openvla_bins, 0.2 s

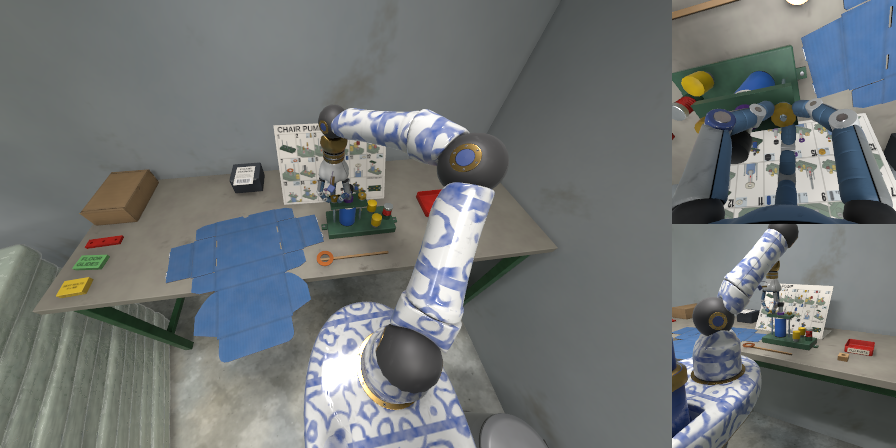R -6 -91 737, 0 62 79, -83 -44 35, 22, tips 0 -21 147, 18 8 146, -11 13 145. Base. Head -10 51. Camera 679, 0 -62 -78

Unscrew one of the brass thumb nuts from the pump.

128 128 128 128 155 163 44 128 126 128 130 129 128 126 129 128 128 128 128 128 128
